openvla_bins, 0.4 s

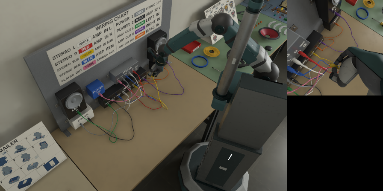R 41 -117 1525, -62 69 37, 54 3 84, 0, tips 17 35 106, 19 55 108, 6 45 63. Base. Camera 1326, 0 -64 -77

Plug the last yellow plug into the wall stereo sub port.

98 114 163 123 148 141 1 128 128 128 128 128 128 128 128 128 128 128 128
